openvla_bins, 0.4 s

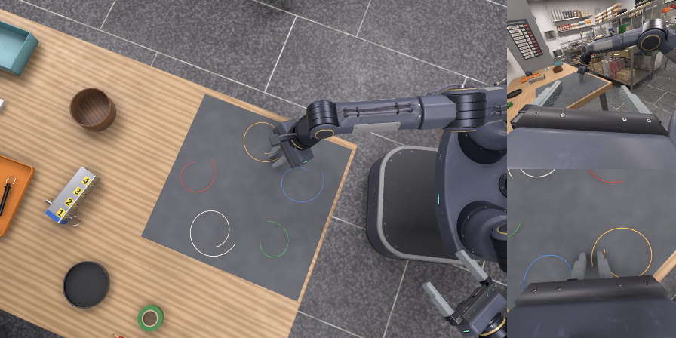R 57 -27 1119, -44 38 81, -43 -89 18, 20. L 413 220 888, -59 -78 23, 78 -47 41, 110. Base. Camera 1108, 0 -20 -98

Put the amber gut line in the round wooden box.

128 128 128 128 128 128 0 128 128 128 128 128 128 255 128 128 128
